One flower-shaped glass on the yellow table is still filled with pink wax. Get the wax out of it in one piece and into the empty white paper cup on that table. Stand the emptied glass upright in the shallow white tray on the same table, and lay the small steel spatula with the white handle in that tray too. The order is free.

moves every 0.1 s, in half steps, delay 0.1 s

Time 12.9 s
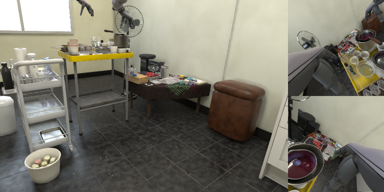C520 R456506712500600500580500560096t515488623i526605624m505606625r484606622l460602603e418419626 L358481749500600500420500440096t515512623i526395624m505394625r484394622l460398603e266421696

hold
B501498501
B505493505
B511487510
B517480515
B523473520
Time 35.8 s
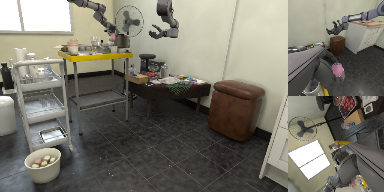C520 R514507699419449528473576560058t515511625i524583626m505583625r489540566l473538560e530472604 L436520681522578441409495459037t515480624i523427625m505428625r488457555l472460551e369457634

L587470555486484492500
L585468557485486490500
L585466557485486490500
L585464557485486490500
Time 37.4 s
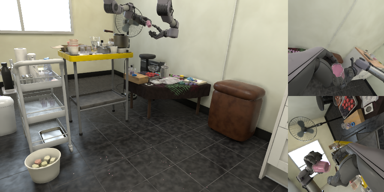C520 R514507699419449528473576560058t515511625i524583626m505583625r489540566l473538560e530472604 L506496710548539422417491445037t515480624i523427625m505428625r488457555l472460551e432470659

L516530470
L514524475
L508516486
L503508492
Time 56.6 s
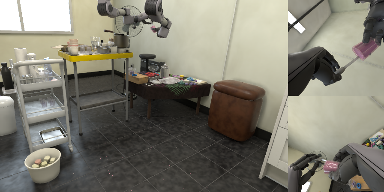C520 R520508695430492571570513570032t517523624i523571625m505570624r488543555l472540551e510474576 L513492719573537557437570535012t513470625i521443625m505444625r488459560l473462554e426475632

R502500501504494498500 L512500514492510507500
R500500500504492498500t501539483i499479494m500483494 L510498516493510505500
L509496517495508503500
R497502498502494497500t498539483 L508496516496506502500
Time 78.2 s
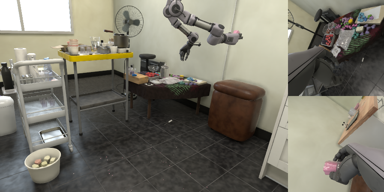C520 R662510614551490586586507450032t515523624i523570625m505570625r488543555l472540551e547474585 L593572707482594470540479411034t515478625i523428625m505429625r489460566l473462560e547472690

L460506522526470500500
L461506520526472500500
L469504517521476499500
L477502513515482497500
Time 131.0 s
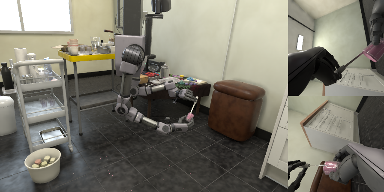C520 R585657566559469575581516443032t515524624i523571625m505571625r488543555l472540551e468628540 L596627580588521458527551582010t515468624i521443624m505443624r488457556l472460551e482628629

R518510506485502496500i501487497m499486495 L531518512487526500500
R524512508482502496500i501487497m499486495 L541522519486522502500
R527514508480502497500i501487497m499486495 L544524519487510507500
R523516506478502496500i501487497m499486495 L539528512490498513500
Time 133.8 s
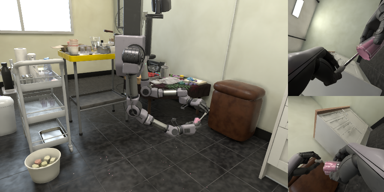C520 R599667570561500579578481440032t515524624i523571625m505571625r488543555l472540551e486629538 L622652588577551460493568573010t516468624i521442624m505444624r488457556l472460551e507629637

R485490496515500504500i501487497m499486495 L488480496500510490500
R485490496513500503500i501487497m499486495 L489480494503506492500
R488490496512498501500i501487497m499486495 L492482494505502497500
R492494497507498501500i501487497m499486495 L495488496504500498500
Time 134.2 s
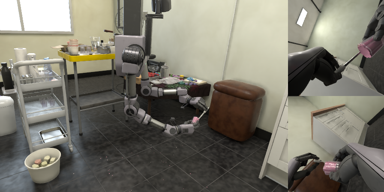C520 R596665569561493579578489439032t515524624i523571625m505571625r488543555l472540551e481629538 L620647587577545454503568573010t516468624i521442624m505444624r488457556l472460551e507629639

Ri501487497m499486495
Ri501487497m499486495 L500498500
Ri501487497m499486495
R500500500i501487497m499486495
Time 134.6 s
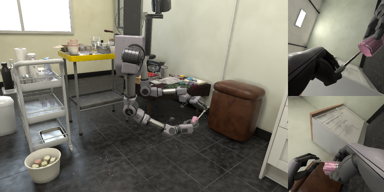C520 R595664569560491579579492439032t515524624i523571625m505571625r488543555l472540551e480629538 L619646587577545455504567574010t516468624i521442624m505444624r488457556l472460551e506629638

Ri501487497m499486495
Ri501487497m499486495
Ri501487497m499486495
R502500501492502497500i501487497m499486495 L496496499507492498500
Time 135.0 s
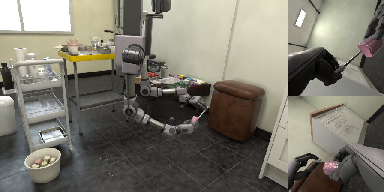C520 R595664569560491579579492439032t515524624i523571625m505571625r488543555l472540551e480629538 L619646587577545455504567574010t516468624i521442624m505444624r488457556l472460551e505629638

R502500504483506492500i501487497m499486495 L488490499512480497500
R500500503479508488500i501487497m499486495 L487494500510476503500
R497500500479508488500i501487497m499486495 L490504503503478510500
R500500503479508488500i501487497m499486495 L498512506500482513500
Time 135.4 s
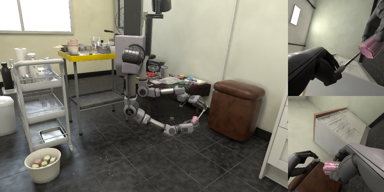C520 R595664569563497577575480437032t515524624i523571625m505571625r488543555l472540551e481629538 L618645587582548468494562578010t516468624i521442624m505444624r488457556l472460551e498629630

R506500505477508487500i501487497m499486495 L501514508497484513500
R505500507476508489500i501487497m499486495 L501514506496488512500
R502500504477508490500i501487497m499486495 L500514503494492511500
R499500502485504493500i501487497m499486495 L502510494499502507500
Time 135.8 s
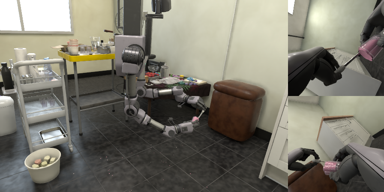C520 R596665570567503574570465438032t515524624i523571625m505571625r488543555l472540551e482629539 L617648589580554474482563576010t516468624i521442624m505444624r488457556l472460551e495629626

Ri501487497m499486495 L509502489506512505500
Ri501487497m499486495 L515494487510518503500t504464482m500513494
Ri501487497m499486495 L520490488512518501500
Rt503529490i501485496m499485494 L519490489512518501500
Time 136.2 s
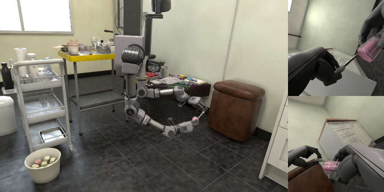C520 R596665570569506572568459439032t515524624i523571625m505571625r488543555l472540551e482629539 L618649587576558471484560578010t516468624i521443624m505443624r488457556l472460551e499629626

Rt504533488i500483495m499483493 L513490490512516501500
Rt504536485i500481494m499481492 L510490490512516501500
Rt505538484i500481494m499480492 L511490489512516501500
Ri500481494m499481492 L513492487512516501500
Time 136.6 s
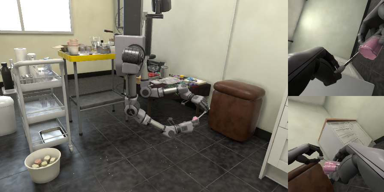C520 R596665570569506572568459439032t515524624i523570625m505570624r488543555l472540551e482629539 L621647585572562467493553584010t516468624i521443624m505443625r488457556l472460551e507628626

Rt504538484i500481494m499481492 L514490485513516500500
Ri500481494m499481492 L514488483513518500500
R500500500498500499500i500481495 L512490481513518500500
Ri500481495m499481492 L512492481513518500500
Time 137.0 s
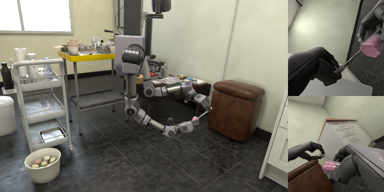C520 R596665570569506572568459439032t515524624i523570625m505570624r488543555l472540551e482629539 L624645581567565464505544589010t515468624i521443624m505443625r488457556l472460551e516626625

Ri500481495m499481492 L510494485513516500500
Ri500481495m499480492 L502498497506506499500
Ri500481494m499480492 L497500510497494500500
Ri500481494m499480492 L493502515494492501500
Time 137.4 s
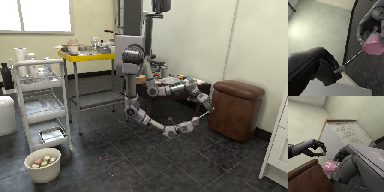C520 R596665570569506572567459439031t515524624i523570625m505571625r488543555l472540551e482629539 L626644579564567463512539591010t515468624i521443624m505443625r488457556l472460551e520625623

Ri500481494m499480492 L495502509
Ri500481495m499480492 L499502504498498499500
Ri500481495m499480492
Ri500481495m499480492
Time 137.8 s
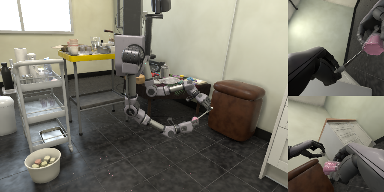C520 R596665570569506572568459439031t514524624i523570625m505571625r488543555l472540551e482629539 L625644581565566463509541591010t515468624i521442624m505443625r488457556l472460551e518626625

Ri500481494m499480492
Rt506538484i500481494m499480492
Ri500481494m499480492 L504496501
Ri500481494m499480492 L512492504
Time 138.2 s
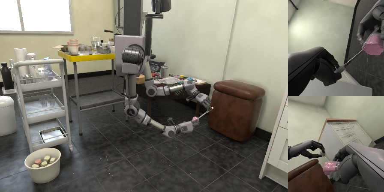C520 R596665570569506572568459439031t514524624i523570625m505571625r488543555l472540551e483629539 L625644581565566464509541591010t515468624i521442624m505443625r488457556l472460551e518626625

Rt505537485i500482495m499481493 L521486509
Rt504529489i501486496m499485494l500500499 L527482514
Rt504527491i501488497m499486495 L534476519
Ri501488497m499486495 L536472523
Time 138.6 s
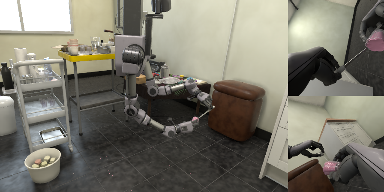C520 R596665570569506572568459439032t515524624i523570625m505571625r488543555l472540551e483629539 L629641583565566464509541591010t515468624i521443624m505443625r488457556l472460551e524625628

Rt504527491i501487497m499486495 L531476522
Ri501487497m499486495 L524482518
Ri501487497m499486495 L514488511
Ri501487496m499486495
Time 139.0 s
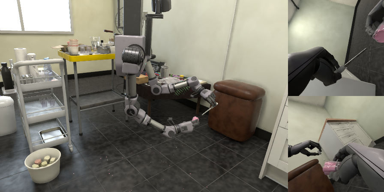C520 R596665570569506572568459439032t515524624i523570625m505571625r488543555l472540550e482629539 L635636587565566464509541591010t515468624i521443624m505443625r488457556l472460551e529623631

Ri501487496m499486495 L502500501
Ri501487497m499486495
Ri501487497m499486495
Ri501487497m499486495
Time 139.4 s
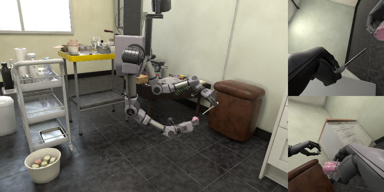C520 R596665570569506572568459439032t515524624i523571625m505571625r488543555l472540550e482629539 L636636588565566464509541591010t515468624i521443624m505443625r488457556l472460551e529623632

Ri501487497m499486495l500500501
R500496500i501487497m499486495 L500496500
R500492500i501487497m499486495e500492500 L498492499e500492500
R500484500i501487497m499486495e501484498 L500484500e500484500
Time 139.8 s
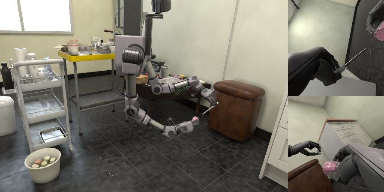C520 R596665570569506572568459439032t515524624i523571625m505571625r488543555l472540551e482629539 L636636588565566464509541591010t515468624i521443624m505443625r488457556l472460551e529623632

R500478500i501487497m499486495e503476500 L500478500e500476500
R503472500i501487497m499486495e501472498 L502472501m500514492e500472500
R500466500t503526492i501487497m499486495e501466498 L500466500e500466500
R500458500i501487497m499486495e500460500 L500460500e500460500
